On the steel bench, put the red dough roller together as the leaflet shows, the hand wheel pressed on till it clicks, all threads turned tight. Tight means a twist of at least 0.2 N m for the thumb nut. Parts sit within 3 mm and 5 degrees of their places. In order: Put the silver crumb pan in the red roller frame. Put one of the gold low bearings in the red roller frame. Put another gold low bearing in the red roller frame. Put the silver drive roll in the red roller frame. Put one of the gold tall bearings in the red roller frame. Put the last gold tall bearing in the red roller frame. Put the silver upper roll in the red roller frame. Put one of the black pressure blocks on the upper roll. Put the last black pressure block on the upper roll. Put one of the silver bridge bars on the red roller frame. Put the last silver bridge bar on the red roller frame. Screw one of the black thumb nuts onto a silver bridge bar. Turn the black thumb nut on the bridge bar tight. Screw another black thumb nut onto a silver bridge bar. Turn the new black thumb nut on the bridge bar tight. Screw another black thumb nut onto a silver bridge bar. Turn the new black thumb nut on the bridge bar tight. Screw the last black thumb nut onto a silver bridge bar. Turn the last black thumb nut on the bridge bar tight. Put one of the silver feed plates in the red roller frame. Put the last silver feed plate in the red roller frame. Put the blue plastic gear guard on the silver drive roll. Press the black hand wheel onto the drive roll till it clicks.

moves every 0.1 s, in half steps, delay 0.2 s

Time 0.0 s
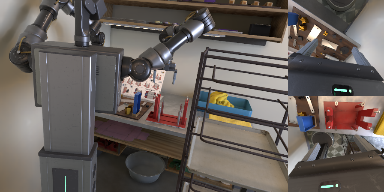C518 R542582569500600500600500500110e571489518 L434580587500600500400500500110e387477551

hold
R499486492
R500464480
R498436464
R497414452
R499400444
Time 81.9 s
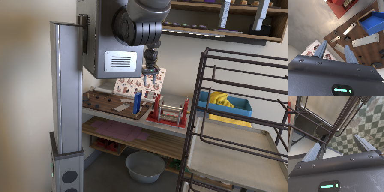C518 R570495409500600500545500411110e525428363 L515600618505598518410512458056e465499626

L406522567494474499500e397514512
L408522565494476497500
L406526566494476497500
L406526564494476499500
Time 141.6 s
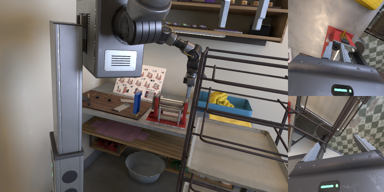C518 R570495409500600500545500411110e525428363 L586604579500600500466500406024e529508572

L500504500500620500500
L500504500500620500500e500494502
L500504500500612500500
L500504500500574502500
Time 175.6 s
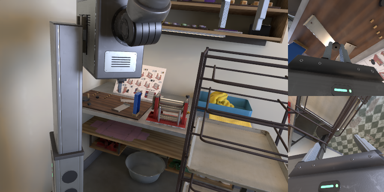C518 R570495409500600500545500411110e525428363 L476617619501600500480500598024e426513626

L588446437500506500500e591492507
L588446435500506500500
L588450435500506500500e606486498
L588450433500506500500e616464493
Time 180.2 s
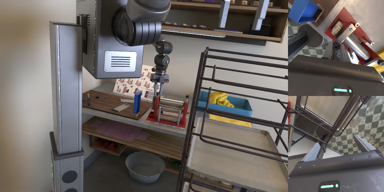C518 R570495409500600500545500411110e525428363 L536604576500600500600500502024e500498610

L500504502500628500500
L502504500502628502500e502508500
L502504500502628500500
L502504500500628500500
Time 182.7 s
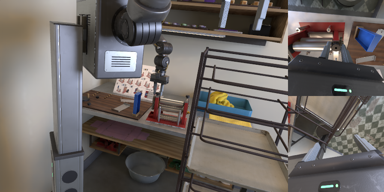C518 R570495409500600500545500411110e525428363 L536604576500600500409500542033e501497609

L500498502500380500500
L500500502500374500500e493514507
L500500500500374500500
L500500500500374500500
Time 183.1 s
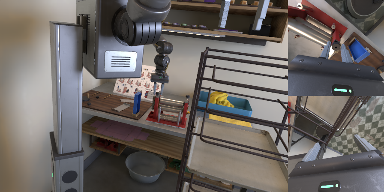C518 R570495409500600500545500411110e525428363 L536604576500600500407500464033e499500610

L500500498500374498500
L500500500500374500500
L498500500500374500500e496516502
L500500500500374500500
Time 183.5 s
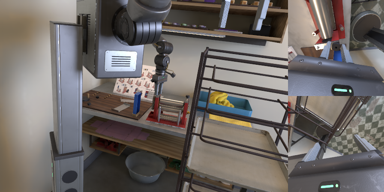C518 R570495409500600500545500411110e525428363 L536604576500600500467500406033e497504611

L500500500500372500500
L500500500500374500500
L500500500500374500500e496512502
L500500500500374498500
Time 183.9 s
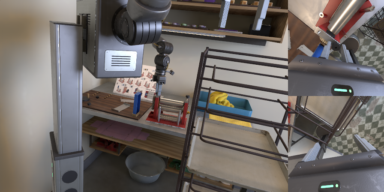C518 R570495409500600500545500411110e525427363 L536604576500600500551500414033e496507612

L500500500500374500500
L498500500500372500500
L500500500500372500500e504496498
L500500500500372500500
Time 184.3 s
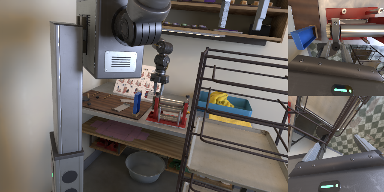C518 R570495409500600500545500411110e525428363 L536604576500600500596500473033e495510613

L502498500500374500500e500500500
L500500500500374500500e496506502
L500500500500374500500e502490500
L498500500500374500500
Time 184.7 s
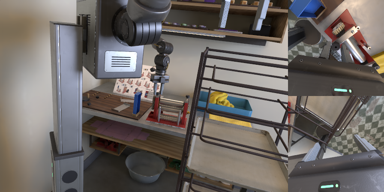C518 R570495409500600500545500411110e525428363 L536604576500600500576500564033e495510613

L500500500500372500500
L500502500500372498500e500500500
L500500500500372498500e502490500
L500498498500380500467
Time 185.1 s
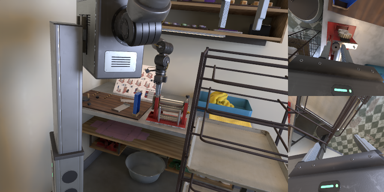C518 R570495409500600500545500411110e525428363 L536604576500600500511500599033e495510613

L500500498498422500500
hold
hold
L500500500500500500500
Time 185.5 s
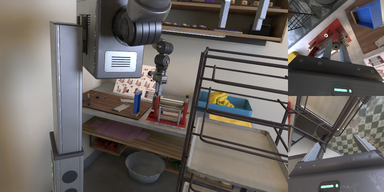C518 R570495409500600500545500411110e525428363 L536604576500600500455500590024e495510613

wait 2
L500500500500548500500
L500502500500596500500e506486497
L500502500500624500500
L500500500500626500500
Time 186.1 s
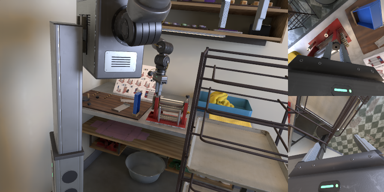C518 R570495409500600500545500411110e525428363 L536604576500600500484500599024e495509612

L498500500500626502500e506482497
L498502500500624502500
L498502500502626500500
Re500498500 L500502500502626500500e509480493
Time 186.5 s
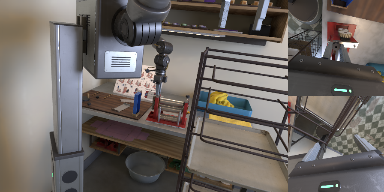C518 R570495409500600500545500411110e525428363 L536604576500600500564500576024e496506612

L500502502502628502500
L500500502502626502500
L500500502502628500500
L500502502500626500500e509476493
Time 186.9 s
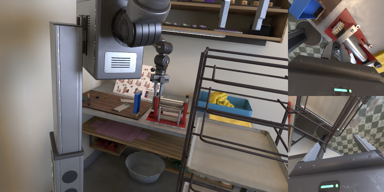C518 R570495409500600500545500411110e525428363 L536604576500600500600500500024e498502611

L500502502502626502500
L500502502502626500500
L502502502502626500500e502498500
L502502502502626500500
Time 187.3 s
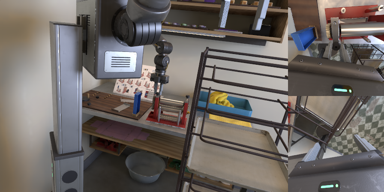C518 R570495409500600500545500411110e525428363 L536604576500600500565500424024e500498610

L502500500502626500500
L502500500502626500500e500506500
L502500500502626500500
L502500500502626500500
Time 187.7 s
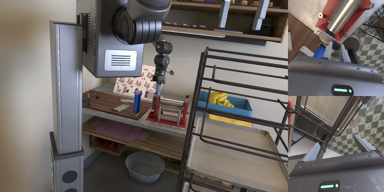C518 R570495409500600500545500411110e525427363 L536604576500600500495500400024e500498610

L502500500502626500500e500504500
L502500500502626500500
L502500500500626500500
L502500498500626500500e500504500
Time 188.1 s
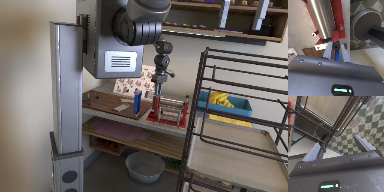C518 R570495409500600500545500411110e525428363 L536604576500600500421500439024e499499610

L500500498500626500500
L500500498500618500500
L500500498500578500500
L500500498500534500500
